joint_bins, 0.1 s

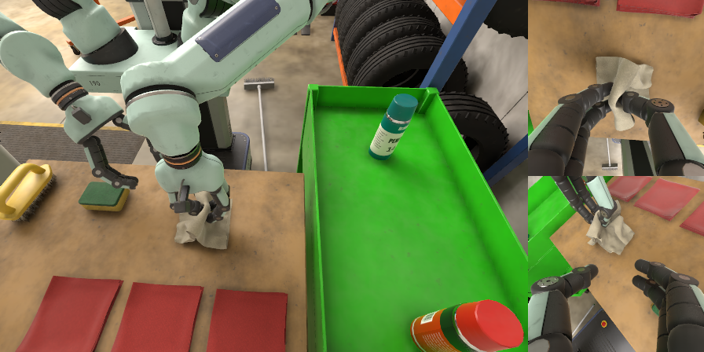R joints 1 46 31 123 56 -16 18, 535 124 903, 31 59 -74, 65 -71 -29, 60, tips 0 -42 177, 15 41 178, -15 40 178. L joints 42 56 61 97 135 -90 -11, 615 278 868, 0 0 -100, 16 -99 0, 0, tips 0 9 177, 15 -9 178, -15 -8 178. Torso joints 491. Camera 872 433 1345, -60 -6 -80, -8 100 -2

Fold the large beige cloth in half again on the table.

128 128 128 128 128 128 128 100 128 128 128 128 128 128 128 128 128 128 128 128 128 128 128 128 0 128 128 128 128 128 128 128 128 128 128
